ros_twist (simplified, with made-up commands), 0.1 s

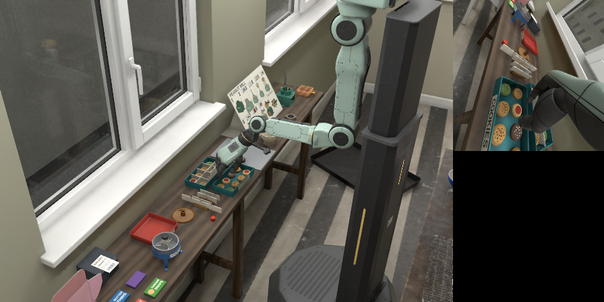R 478 157 58, 29 -11 -95, 37 93 0, 21, tips 19 28 149, 20 85 150, 8 52 89, -14 49 79. Camera -584 1530 1321, 51 -66 -55, -79 -61 -1

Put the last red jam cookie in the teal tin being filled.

twist: {linear: {x: 0.000, y: 0.000, z: 0.025}, angular: {x: 0.00, y: 0.00, z: 0.00}}
gripper: {position: 0.021}
thumb: {thumb_x: 0.000, thumb_y: 0.000, thumb_z: 0.000}
index: {index_x: 0.000, index_y: 0.000, index_z: 0.000}
middle: {middle_x: 0.000, middle_y: 0.000, middle_z: 0.000}
ring: {ring_x: 0.000, ring_y: 0.000, ring_z: 0.000}
